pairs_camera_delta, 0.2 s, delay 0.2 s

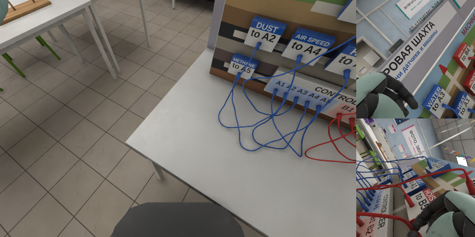R 640 4 342, -19 -5 98, -66 -73 -17, 0, tips 15 32 91, 16 45 92, 5 38 53. L 236 -217 112, 30 41 86, -80 60 -1, 6, tips 15 -25 90, 15 -53 92, 6 -36 62. Base. Head 0 46. Camera 503, 0 -53 -85

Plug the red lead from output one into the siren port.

R: position x=+7 y=-8 z=+3 rotation rx=-0.1 ry=+0.2 rz=+0.0 thumb thumb_x=+1 thumb_y=+10 thumb_z=-5 index index_x=+2 index_y=-10 index_z=-5 middle middle_x=+0 middle_y=+0 middle_z=+0 | L: position x=+0 y=+0 z=+0 rotation rx=-0.1 ry=+0.0 rz=+0.0 grip=+1 thumb thumb_x=+1 thumb_y=+0 thumb_z=+0 index index_x=+0 index_y=+0 index_z=+0 middle middle_x=+0 middle_y=+0 middle_z=+0 | base forward=+0 left=+0 turn_left=+0.0 | head pan=+0.1 tilt=+0.0
